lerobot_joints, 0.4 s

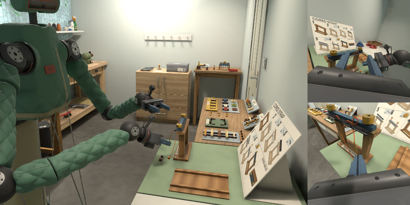R joints 30 43 -47 116 -144 40 3, 763 -96 81, 66 59 -46, 73 -65 22, 2. L joints 14 31 -29 125 -143 27 1, 709 47 197, 71 -70 0, -70 -71 0, 52. Torso joints 761. Base. Camera 960 -1217 597, -22 94 -27, 97 23 1
{"right_j1.pos": 29.9, "right_j2.pos": 43.4, "right_j3.pos": -47.1, "right_j4.pos": 116.5, "right_j5.pos": -144.1, "right_j6.pos": 39.7, "right_j7.pos": 3.0, "right_grip.pos": 2, "left_j1.pos": 14.1, "left_j2.pos": 30.7, "left_j3.pos": -28.7, "left_j4.pos": 125.1, "left_j5.pos": -143.0, "left_j6.pos": 27.3, "left_j7.pos": 1.0, "left_grip.pos": 47, "t1.pos": 760.9, "forward.pos": 0.0, "left.pos": 0.0, "turn_left.pos": 0.0}

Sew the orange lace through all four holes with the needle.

{"right_j1.pos": 48.0, "right_j2.pos": 46.1, "right_j3.pos": -57.4, "right_j4.pos": 119.1, "right_j5.pos": -136.4, "right_j6.pos": 80.6, "right_j7.pos": -5.3, "right_grip.pos": 0, "left_j1.pos": 12.5, "left_j2.pos": 32.6, "left_j3.pos": -27.1, "left_j4.pos": 127.6, "left_j5.pos": -142.0, "left_j6.pos": 27.6, "left_j7.pos": 1.5, "left_grip.pos": 77, "t1.pos": 760.7, "forward.pos": -0.1, "left.pos": 0.0, "turn_left.pos": -0.1}
